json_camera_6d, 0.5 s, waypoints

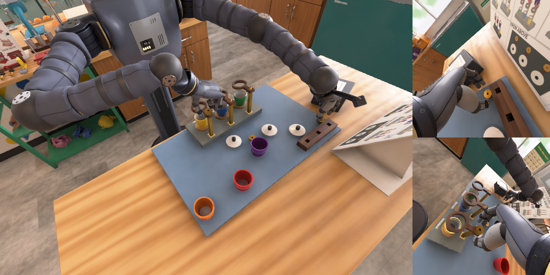R 5 -91 615, 9 62 78, 83 -48 29, 37, tips 15 21 124, 24 73 125, 6 73 125, -10 41 64, -22 40 58. L 436 -86 700, 11 62 78, -79 53 -31, 36, tips 15 -21 124, 24 -72 125, 6 -72 126, -10 -40 66, -21 -39 60. Base. Camera 589, -10 -62 -78
{"right": {"position": [0.005, -0.091, 0.615], "rotation": [-0.555, -0.616, 0.559, 0.827, -0.483, 0.288], "gripper": 0.037, "thumb": [0.015, 0.021, 0.124], "index": [0.024, 0.073, 0.125], "middle": [0.006, 0.073, 0.125], "ring": [-0.010, 0.041, 0.064], "little": [-0.022, 0.040, 0.058]}, "left": {"position": [0.436, -0.086, 0.700], "rotation": [0.608, 0.580, -0.542, -0.787, 0.532, -0.314], "gripper": 0.036, "thumb": [0.015, -0.021, 0.124], "index": [0.024, -0.072, 0.125], "middle": [0.006, -0.072, 0.126], "ring": [-0.010, -0.040, 0.066], "little": [-0.021, -0.039, 0.060]}, "base": [0.000, 0.000, 0.000]}

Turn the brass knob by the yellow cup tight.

{"right": {"position": [0.007, -0.091, 0.615], "rotation": [-0.995, 0.064, 0.073, -0.004, -0.781, 0.625], "gripper": 0.035, "thumb": [0.015, 0.023, 0.124], "index": [0.024, 0.071, 0.125], "middle": [0.006, 0.071, 0.125], "ring": [-0.010, 0.040, 0.065], "little": [-0.021, 0.040, 0.059]}, "left": {"position": [0.437, -0.086, 0.700], "rotation": [0.608, 0.580, -0.542, -0.787, 0.532, -0.314], "gripper": 0.035, "thumb": [0.015, -0.021, 0.124], "index": [0.024, -0.072, 0.125], "middle": [0.006, -0.072, 0.126], "ring": [-0.010, -0.040, 0.067], "little": [-0.021, -0.039, 0.060]}, "base": [0.000, 0.000, 0.000]}
